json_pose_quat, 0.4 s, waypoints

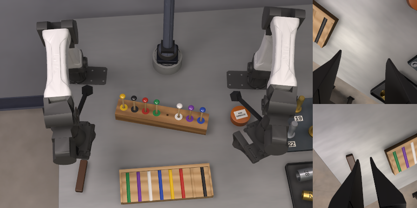R 342 -214 141, -7 23 -97, 11 97 22, 18. L 334 231 122, 12 -16 -98, -49 85 -20, 75. Camera 966 -9 1488, -48 -1 -88, -3 100 0
{"right": {"position": [0.342, -0.214, 0.141], "rotation": [0.040, -0.049, -0.991, -0.115], "gripper": 0.018}, "left": {"position": [0.334, 0.231, 0.122], "rotation": [0.037, -0.261, 0.960, -0.092], "gripper": 0.075}}

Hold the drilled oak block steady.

{"right": {"position": [0.298, -0.151, 0.127], "rotation": [0.157, -0.101, -0.968, -0.166]}, "left": {"position": [0.280, 0.179, 0.109], "rotation": [-0.013, -0.431, 0.890, -0.145]}}
